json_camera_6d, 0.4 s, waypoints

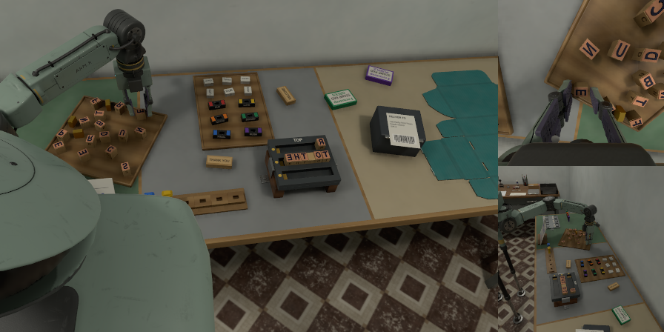R -295 -157 1124, -7 60 80, -95 20 -24, 31. Base. Camera 865, 7 -60 -80
{"arm": {"position": [-0.295, -0.157, 1.124], "rotation": [0.301, 0.775, -0.555, -0.951, 0.200, -0.236], "gripper": 0.031}, "base": [0.000, 0.000, 0.000]}

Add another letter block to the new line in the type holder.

{"arm": {"position": [-0.295, -0.155, 1.127], "rotation": [0.301, 0.776, -0.554, -0.951, 0.201, -0.236], "gripper": 0.019}, "base": [0.000, 0.000, 0.000]}
